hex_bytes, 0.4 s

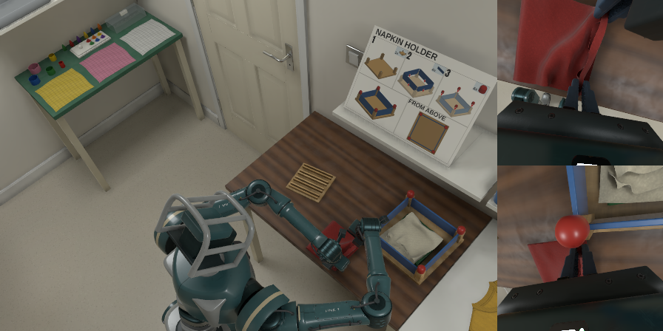R 195 1576 830, -9 96 26, 70 24 -67, 9. L 101 1577 752, 14 96 25, 71 8 -70, 8. Base. Camera 2369, -11 78 61, 99 14 0

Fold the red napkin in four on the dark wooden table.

7F686E8197B97F77FAD4D7EA8658247848197F7D89800800800
